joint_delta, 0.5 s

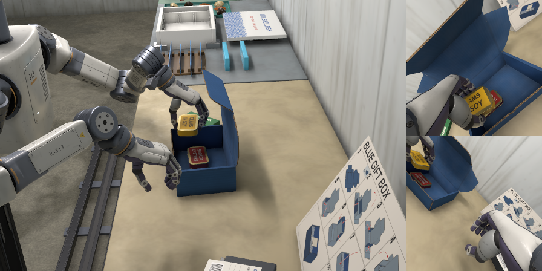R joints 66 84 -64 136 66 -58 37, 447 -270 173, 8 3 -100, 94 34 9, 32, tips 15 23 124, 21 71 125, 4 71 125, -12 71 121, -27 73 109. L joints 46 27 -44 122 28 -106 52, 512 102 127, -1 0 -100, -100 5 1, 53, tips 15 -11 124, 21 -79 126, 4 -80 125, -13 -80 121, -27 -90 109. Torso joints 651. Base. Camera 565 -1289 843, -1 88 -48, 100 -2 -4

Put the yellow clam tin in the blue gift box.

R500499500501500500501499t500500500m500499500r500499500l500500500 L591336367330420483632485t500482498i500510499m500505499r500503500l500500500 B500500500
